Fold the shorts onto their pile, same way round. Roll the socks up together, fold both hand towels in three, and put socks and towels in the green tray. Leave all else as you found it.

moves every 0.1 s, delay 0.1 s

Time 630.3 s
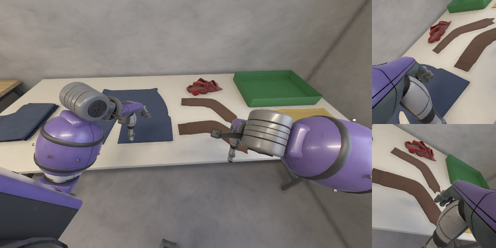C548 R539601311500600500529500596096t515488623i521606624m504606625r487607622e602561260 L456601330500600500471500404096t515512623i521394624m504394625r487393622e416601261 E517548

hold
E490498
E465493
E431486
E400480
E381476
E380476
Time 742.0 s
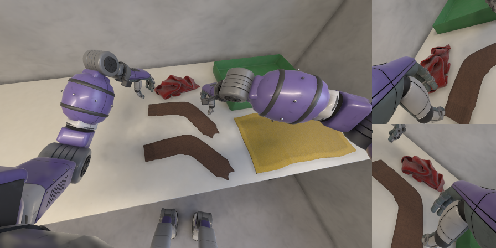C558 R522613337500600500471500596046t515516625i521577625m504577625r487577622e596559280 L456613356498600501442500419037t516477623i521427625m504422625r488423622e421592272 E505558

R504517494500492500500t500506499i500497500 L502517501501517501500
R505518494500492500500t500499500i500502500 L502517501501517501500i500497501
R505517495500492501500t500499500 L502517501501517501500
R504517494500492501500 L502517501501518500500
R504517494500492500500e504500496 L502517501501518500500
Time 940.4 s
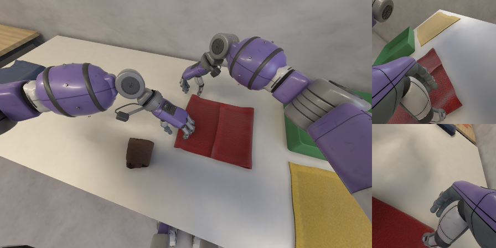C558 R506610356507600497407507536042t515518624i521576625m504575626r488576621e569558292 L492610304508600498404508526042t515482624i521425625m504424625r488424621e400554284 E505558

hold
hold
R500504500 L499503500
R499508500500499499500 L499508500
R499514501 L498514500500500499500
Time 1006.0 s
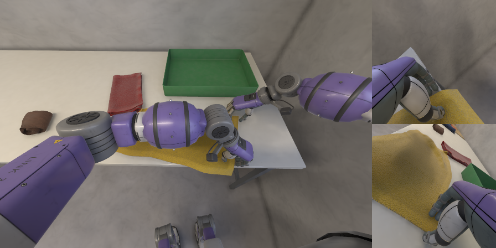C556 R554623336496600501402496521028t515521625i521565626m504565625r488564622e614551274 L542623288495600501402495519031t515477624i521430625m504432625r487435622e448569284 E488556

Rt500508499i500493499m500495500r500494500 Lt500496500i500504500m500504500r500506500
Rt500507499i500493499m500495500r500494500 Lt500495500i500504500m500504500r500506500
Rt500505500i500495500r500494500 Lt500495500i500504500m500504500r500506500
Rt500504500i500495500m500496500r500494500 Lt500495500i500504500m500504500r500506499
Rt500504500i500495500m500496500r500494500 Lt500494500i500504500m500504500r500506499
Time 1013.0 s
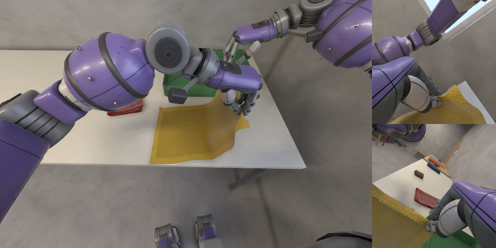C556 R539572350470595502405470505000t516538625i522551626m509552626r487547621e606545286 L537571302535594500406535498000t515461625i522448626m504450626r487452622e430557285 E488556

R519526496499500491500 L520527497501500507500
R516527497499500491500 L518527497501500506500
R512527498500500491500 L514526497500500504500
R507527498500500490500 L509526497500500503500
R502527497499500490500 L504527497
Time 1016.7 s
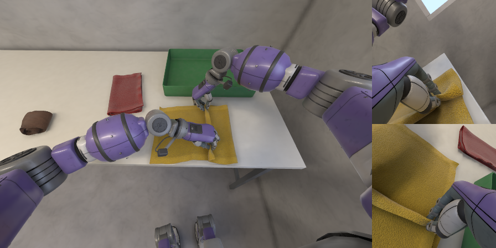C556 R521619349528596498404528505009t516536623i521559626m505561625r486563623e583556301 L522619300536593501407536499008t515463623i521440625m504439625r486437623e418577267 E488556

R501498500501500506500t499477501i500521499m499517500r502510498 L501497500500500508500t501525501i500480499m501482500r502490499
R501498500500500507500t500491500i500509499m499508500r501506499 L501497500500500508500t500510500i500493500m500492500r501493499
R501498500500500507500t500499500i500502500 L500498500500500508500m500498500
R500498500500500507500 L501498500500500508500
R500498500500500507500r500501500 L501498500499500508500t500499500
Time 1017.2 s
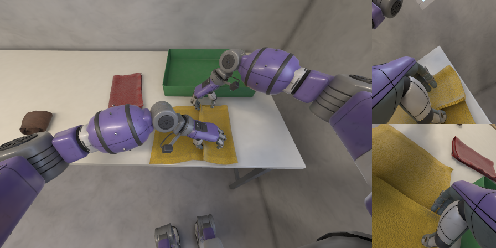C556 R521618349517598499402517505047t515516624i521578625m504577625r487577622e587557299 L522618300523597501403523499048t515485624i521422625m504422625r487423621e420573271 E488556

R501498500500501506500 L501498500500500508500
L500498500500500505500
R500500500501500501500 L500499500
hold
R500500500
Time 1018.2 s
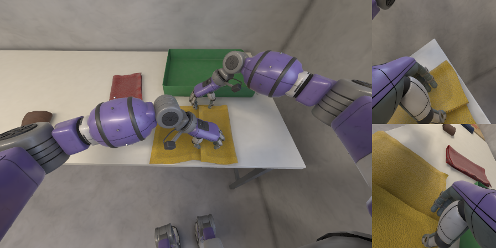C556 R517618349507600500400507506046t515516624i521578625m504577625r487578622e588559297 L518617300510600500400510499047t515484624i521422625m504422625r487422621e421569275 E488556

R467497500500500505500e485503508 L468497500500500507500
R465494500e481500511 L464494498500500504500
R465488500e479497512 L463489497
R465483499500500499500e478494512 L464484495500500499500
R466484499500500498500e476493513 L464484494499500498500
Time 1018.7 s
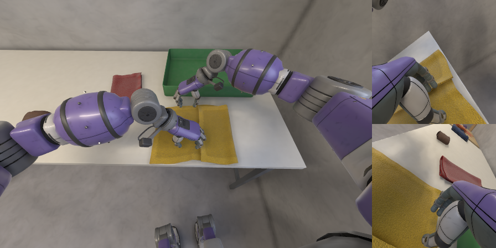C556 R498613349502600500400502506046t515516624i521578625m504577625r487578622e577559303 L498613299502600501400502498047t515484624i521422625m504422625r487422621e407562269 E488556

R465488499500500498500 L463488494499500498500
R465494499500500498500 L463494494500500498500e472489475
R464498499500499498500 L463498494500500498500
R465501499500499498500 L463501494
R467502499 L465503495499500499500
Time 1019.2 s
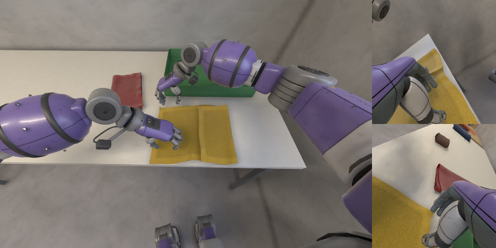C556 R479610348506600499400506505046t515516624i521578625m504577625r487578622e561558308 L479609295506600500400506498047t515484624i521422625m504422625r487422621e392557255 E488556

R472503499501499499500 L471504496500500499500
R479504499 L479504497500500499500
R487502499 L487503498
R495501500500500500500 L494501499
hold
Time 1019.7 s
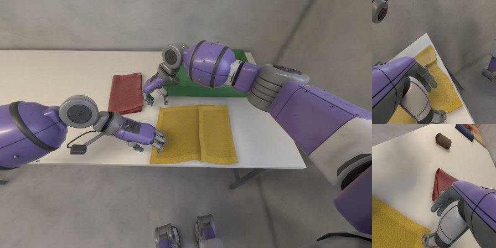C556 R469611347507600500400507504046t515516624i521578625m504577625r487578622e552558309 L469611294507600500400507498047t515484624i521422625m504422625r487422621e388556247 E488556

hold
R500500500
hold
R500501500 L500501500
R500504499 L500505500
R500509499 L500510500
R501515498500499500500 L500515499500501500500
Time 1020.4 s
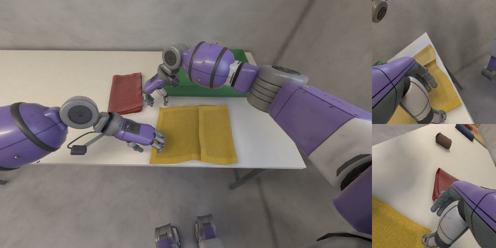C556 R469612347507600500400507504046t515516624i521578625m504577625r487578622e552558309 L469612294507600500400507498047t515484624i521422625m504422625r487422621e387556247 E488556

R501519498 L500518499
R501520498500499500500 L500520498500501500500
R500519497e498505498 L499519499
R500515498 L500515499
R500510499 L500510500
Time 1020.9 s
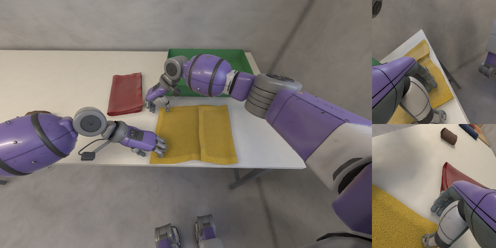C556 R470622346507600500400507502046t515516624i521578625m504577625r487578622e551562307 L468622293507600500400507500047t515484624i521422625m504422625r487422621e389561247 E488556

hold
hold
Rt500504500i500497500m500496500r500496500 Lt500497501i500504500m500504500r500504500
R501503500t500505500i500496500m500495500r500495500 L500502500500501500500t500496501i500505500m500505500r500505500
Ri500496500r500495500 L500502500500501501500i500505500
Rt500504500i500496500m500495500r500495500 Lt500495500i500505500m500505500r500505500
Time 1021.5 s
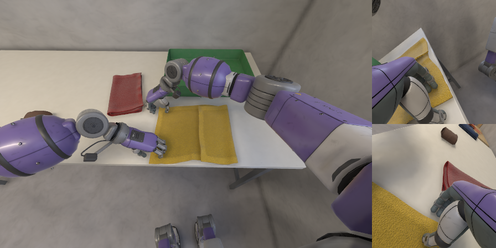C556 R470623346506600500400506502042t515519624i521576625m504574625r487575622e551563307 L469623293507600500400507500043t515483625i521425625m504425625r487425621e389561247 E488556

R502503500500499500500t500504500i500496500m500495500r500495500 Lt500494500i500505500m500505500r500504500
Rt500504500i500496500r500495500 L500503500500500500500i500505500m500505500r500504500
R501503500500500500500t500504500i500496500m500495500r500495500 L501503500500500501500t500494500i500505500m500505500r500504500
R501503500t500504500i500496500m500495500r500495500 Lt499493499i500505500m500505500r500504500
Rt500505500i500495500r500495500 Lt499493499i500505500m500505500r500504500
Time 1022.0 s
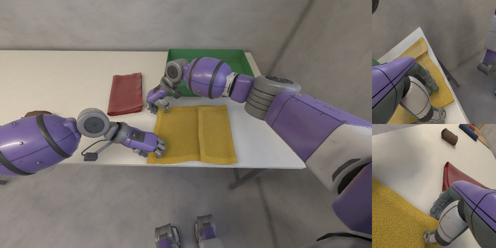C556 R469623346505600500400505502031t515523624i521572625m504567625r487567622e551564307 L469623293504600500400504500031t515479625i521433625m504433625r487432621e390561248 E488556

Rt500505500m500495500r500495500 L499503499t500493500i500505500m500505500r500504500e499497501
R501504500t500505500i500495500m500495500r500495500 L499503499500500501500i500506500m500505500r500504500
Rt500505500i500495500m500495500r500495500 Lt500496500i500506500m500505500r500504500
Rt500506500m500495500r500495500 Lt500494500i500506500m500505500r500504500
Rt500506500i500495500m500495500r500495500 L498503500t500494500i500506500m500505500r500504500
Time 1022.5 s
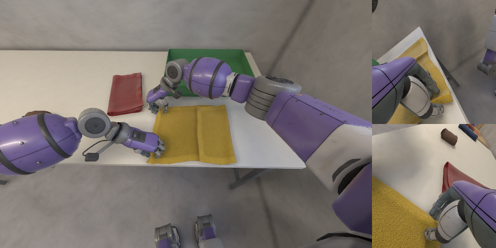C556 R470623346505600500400505502021t515528625i521568625m504560625r487560622e551564307 L469623293504600501400504501017t515472625i521439626m504439625r487438621e389560248 E488556

Rt500507499i500495500m500495500r500494500 Lt500495500i500506500m500505500r500504500
Rt500508499i500495500m500495500r500494500 Lt500494500i500507500m500505500r500504500
Rt500502499i500494500m500495500r500494500 Lt500494500i500507499m500505500r500505500
Ri500494500m500494500r500494500 Lt500494500i500508498m500505500r500505500
Ri500494500m500494500 Lt500492499i500504499m500506500r500505500
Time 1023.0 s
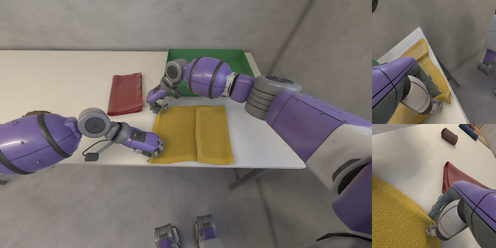C556 R470623346506600500400506502009t514533625i521561626m504553626r487551622e551563307 L469623293504600501400504501004t515465625i521447626m504445626r487444621e389560248 E488556

Ri500494500m500495500 Lt500496499m500506500r500505500
Ri500493499m500496499 Lt500488496i499507497m500503498r500506500
Ri500493499 Lt502471488i498517493m501508495
Ri500493499 Lt505457479i497525488m501511493
Ri500493499 Lt506454475i497528486m501513493
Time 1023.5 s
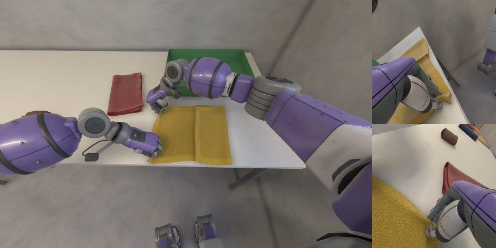C556 R469623346505600500400505502005t514531624i521554626m504548626r487547622e551564307 L469623293504600501400504501001t515464625i521448626m504448626r487452622e389560248 E488556

Rt502509498i500495498m500497498
Rt503525492i499487494m501492496 Lt506455474
Rt506539482i498480489m502488493 Li497528485m503511494
Rt507544478i497478488m502486492 Lt506455474
Ri497478488
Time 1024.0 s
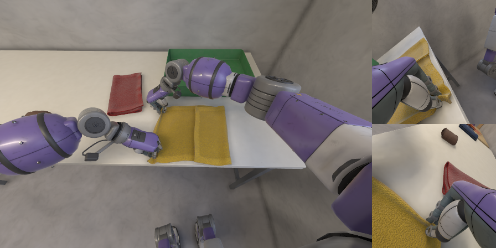C556 R470623346506600500400506502001t514532624i521549625m503548626r487547622e551563307 L469623293504600501400504501000t516462625i521448626m502451625r487453621e389560248 E488556

Rm503487492
R501503500t507542478i497476487
R501502500t507543478i497475487 L499502500
R501501500
R501500501 L500501500
R501500501i497474486 L500500499
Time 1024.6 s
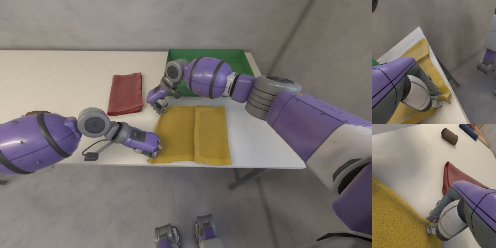C556 R470623346506600500400506502001t514534624i521550626m503549626r487547622e551563307 L469623293504600501400504501000t516462625i521447626m503450625r487453621e389560248 E488556

R501499501 L500499499
hold
R500499500
hold
hold
hold
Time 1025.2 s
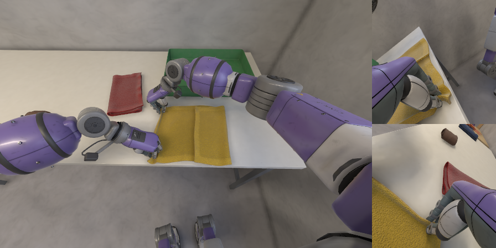C556 R470622346506600500400506502001t514534624i521550626m503549626r487547622e552563307 L469622293504600500400504501000t516462625i521447626m503450625r487453621e389560248 E488556

hold
R502495500500500501500 L502495500
R505490500500500502500 L504490500500499502500
R508484501500500504500 L507484500500500503500
R510481500500500504500 L510481500500500503500
R513479500500500504500 L512479500500500503500
R515479500500500505500 L514479500500500504500
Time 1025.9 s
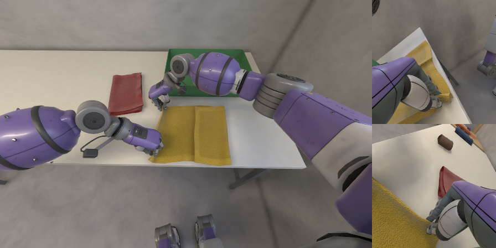C556 R474615346500600500400500502001t514534624i521550626m503549627r487547622e560561307 L472615293500600501400500500000t516462625i521447626m503450625r487453621e390557252 E488556

R517481500500500505500 L516480500499500504500
R519482500500500505500 L518481500499500504500
R520484500500500504500 L520483500500500503500
R522484501500500504500 L522484500500500503500
R524485501499500504500 L523486500500500503500
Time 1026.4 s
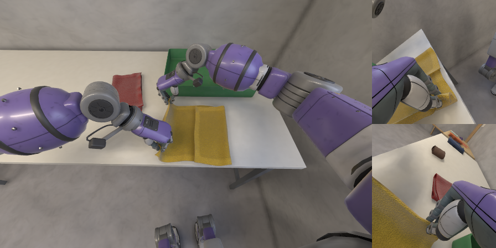C556 R482606346492600501400492502001t514534624i521550626m503550627r487547622e570560305 L480606293494600500400494500000t516462625i521447626m503450625r487453621e395555260 E488556

R526488500499500504500e524494493 L524487500500500503500
R525492500500500504500 L524491500500500503500
R525495501500499504500m503484491 L524495500500500504500e521494522
R526497501500499504500 L525497500500500503500
R528498501500500504500 L526497500500500503500
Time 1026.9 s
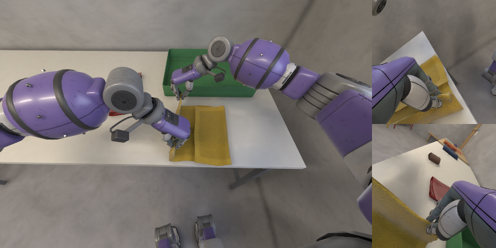C556 R496600346484599500401484502001t514534624i521550626m503550627r487547622e584559300 L494600294487599500401487500000t516462625i521447626m503451625r487453621e408552274 E488556

R527499500500500504500 L526498499500500503500
R527499500500500504500 L527499500500500503500
R528499501500500504500 L527499500500500503500
R528500501500500504500 L526500500500500503500
R527504500500500504500 L526503500501500503500
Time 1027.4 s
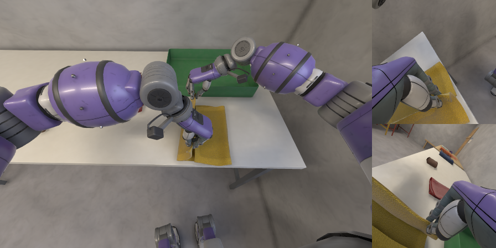C556 R509599346477597501403477502001t514534624i521550626m503550627r487547622e592559294 L506599294482598500402482500000t516462625i521447626m503451625r487453621e419552282 E488556

R526507500500500504500 L525506500501500503500
R526510500500500504500 L525509500500500503500
R526512501500500504500e511501489 L525512499500500504500
R524515501500500504500 L523514499500500504500
R522516500500500505500 L521516500500500504500m502511494
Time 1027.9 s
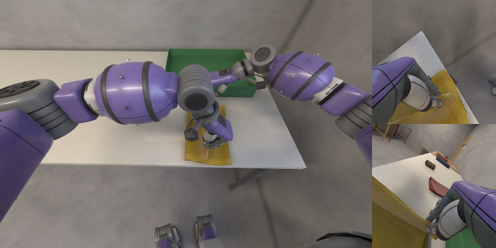C556 R524604347469595501405469502001t514535624i521550626m503550627r487547622e601561286 L521604294475597500403475500000t516462625i521447626m503451625r487453621e438553288 E488556

R519517500500500505500 L518517500500500503500e523503503
R518519500500500505500 L516519500500500503500
R515520500500500505500 L514520500500500504500
R512521500500500504500 L512521499500500504500e519514498
R509517501500500503500 L509518500e514517496
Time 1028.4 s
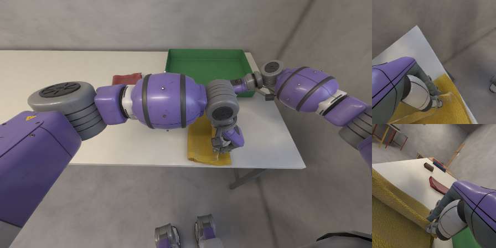C556 R533614347460592501408460502001t514535624i521551626m503550627r487547622e601566283 L530613294468595500405468501000t516462625i521447626m506450625r487453621e449557289 E488556

R506513500500500503500 L505514500501500502500e509515495
R503507501 L502507500
hold
hold
hold
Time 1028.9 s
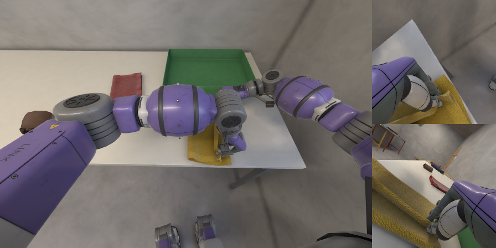C556 R535618347458591501410458502001t514535624i521551626m503551628r487547622e600568282 L532618294466594501406466500000t516462625i521448626m506450625r487453621e452561288 E488556

R501501499 L502501498
R503501498 L504502497
R504502497 L504502497
R504502497 L504502497
hold
hold
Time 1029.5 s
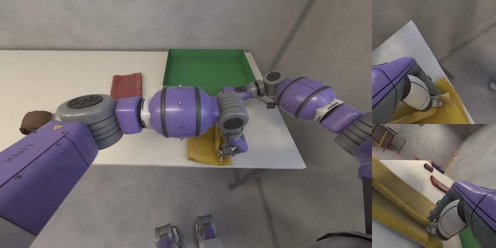C556 R537619346458591501409458502001t514535624i521551626m503551628r487547622e601568281 L533619293466594501406466500000t516462625i521448626m506450625r487453621e453561287 E488556

hold
R500499500500500497500t506537482i497478489m502487492r500502500 L500498500500500497500t504460478i497524488m499508495r500497501
R499498500500500493500t503517493i499500499m501504498r500508500 L499497500500500494500t501483492i499503498m499494499r500491501
R499497500500500492500t501491500i500518500m500517499r499525501 L499497499500500493500t499512499i500482500m499478500r498472502
R499497501500500492500t500481500i499525500m497524498r500527501 L499498500500500494500t499523500i499481499m500474501r499470501
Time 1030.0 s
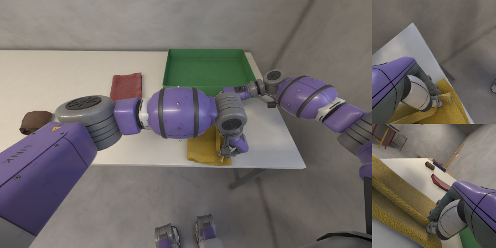C556 R537618345464593501407464502002t514537624i522554626m507554627r487552622e602566282 L533618293471596501404471500000t516461625i521445627m504447624r487448622e450563287 E488556

R499497500500500492500t501475501i499522499m498522498r501518500 L500498501500500494500t500527500i499477498m500477500r501479499
R499497500500500492500t500484501i500514499r501510499 L499497500499500493500t500517500i500486499m500489500
R499497500499500492500t500495500i500504499m500505500 L499497500500500493500t500505500i500494500m500497500
R499497500499500492500 L499498500500499494500t500499500
R499498500500500492500 L500498500500499494500m500501500
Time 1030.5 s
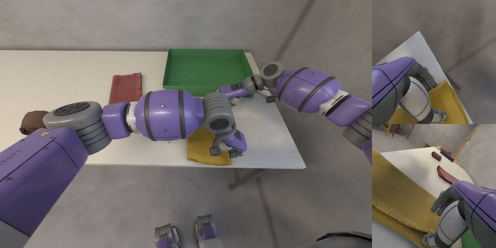C556 R537617345478597500403478502048t515515624i521578625m504578625r488577622e602562284 L534617292483599501401483500048t515485625i521422625m504422625r488422622e444565285 E488556

R499498500500499493500m500499500e500491505 L500498500500500494500
R500498500500500495500 L500498500500500496500
hold
L500500500
hold
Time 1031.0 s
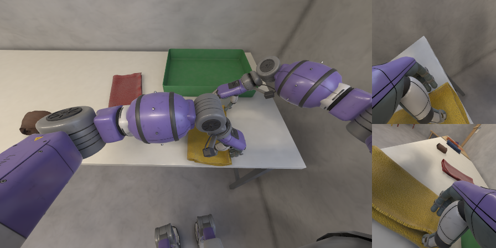C556 R537616345486599500401486502046t515516624i521578625m504577625r488578622e603560285 L534616293489599500401489500046t515484624i521423626m504422625r488422622e442566284 E488556

R501500500 L501500500500501499500
R509500500500500498500 L510500500500500497500
R518499499500500495500 L520499500500500495500
R525497499500501493500 L526498499500499493500
R526494500499502493500 L526495500500498493500
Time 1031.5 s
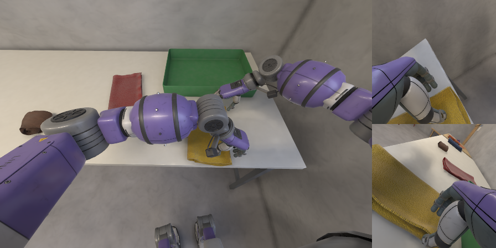C556 R542616345491600500400491503046t515516624i521578625m504577625r488578622e605558284 L539616292495600500400495500046t515484624i521423626m504422625r488422622e446569283 E488556

R522486502499505494500 L515486505500494496500
R515476505500509496500 L504476510500491498500
R509470507500514497500 L497470515500486499500
R506468508500517498500 L495468519500483500500
R503478506499517499500 L493477520500483500500e496487505
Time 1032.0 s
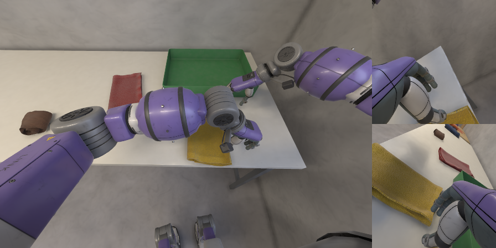C556 R552605347500600500402500519046t515516624i521578625m504577625r488578622e610551281 L544605297500600500401500483046t515484624i521423626m504422625r488422622e447565285 E488556

R501488504499516500500 L492488519500484500500
R500494503499516501500 L488495518499484500500
R500496502499516501500 L485496517499485500500
R500496502499516501500 L481496518499485499500
R499497502499515501500 L479496518499485499500
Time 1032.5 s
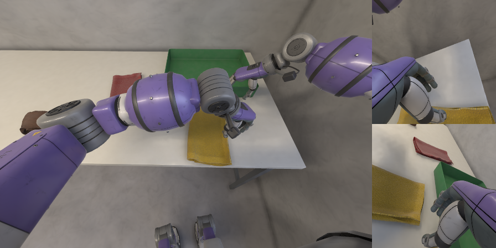C556 R552600349499600499412500548046t515516624i521578625m504577625r488578622e613548278 L538599307501600499411500455046t515484624i521423626m504422625r488422622e442564285 E488556

R498497502498515501500 L476497518498485499500
R498497501498515501500 L474498518498485499500
R497498501498515502500 L470499517498485499500
R496499501498515502500 L468499517498485498500
R495499501498515502500 L467499517498486498500
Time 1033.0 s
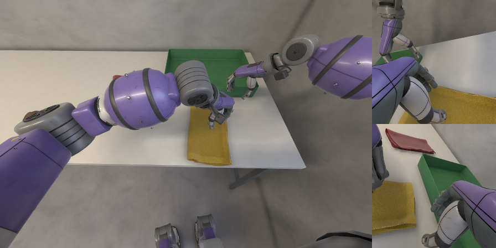C556 R551598350496600496429500570046t515516624i521578625m504577625r488578622e614547276 L524598316504600496427500432046t515484624i521423626m504422625r488422622e431565282 E488556

R496499501498514502500 L469499516498487498500e477498493
R496500500498511502500e501497500 L473500513498490498500
R497500500499508502500 L480500509499493499500
R498499500 L489499505499496499500
hold
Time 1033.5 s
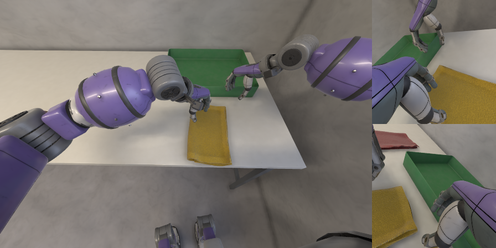C556 R549598350491599494444500583046t515516624i521578625m504577625r488578622e614546276 L511598323509599494441500420046t515484624i521423626m504422625r488422622e423564279 E488556

R500500500500500500500 L500500500500500500500
hold
Rt500497500i500503500m500503500r500504500 L501500501t500503500i500497500m500497500r500497500
R498501501499503500500t500495500i500505500m500505500r500505500 L501501508499496501500t500505500i500495500m500495500r500495500
R495502503498507500500i500504500 L501501518498492501500m500496500
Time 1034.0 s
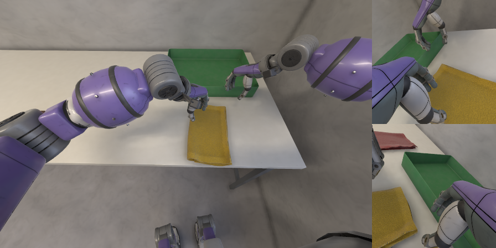C556 R548598350491599494446500584051t515514624i521580625m504580625r488580622e614546276 L511598324509599493443500418051t515486624i521420626m504420625r488420622e424564279 E488556

R492505504496511499500 L501503530497487500500
R490509504495514499500 L502505538496484500500
R490512504496514500500 L502508538495483500500
R490513504496513500500 L503510535496485501500
R492515502496512499500 L503512529497488501500
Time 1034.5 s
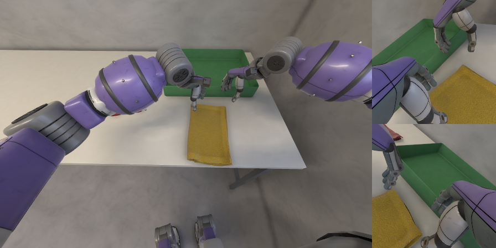C556 R543603352490599488466507594056t515511624i521582625m504582625r488582622e610550281 L511601342510599488466492406055t515488624i521418626m504418625r488417622e435563284 E488556

R493517501496510499500 L503514525497490501500
R494520501497508499500 L503518522497493501500
R494523501497507499500 L503524519498494500500
R495528501498506500500 L503531515498495500500e518504500
R496529500498505500500 L504535511498497501500e517502501
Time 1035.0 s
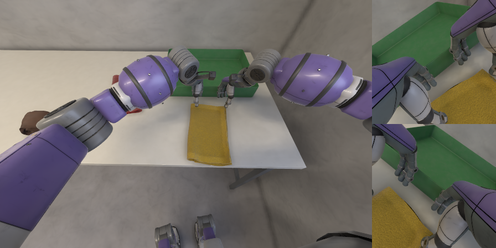C556 R540612352489598484480513597056t515511624i521582625m504582625r488582622e606554284 L513610352511598484478487403055t515488624i521418626m504418625r488417622e444563286 E488556

R497525500498504500500 L504530508499498501500e514499502
R498520500 L502523504e509498502
R499509501 L500511502e503497501
L500505501500500500500
L500501500
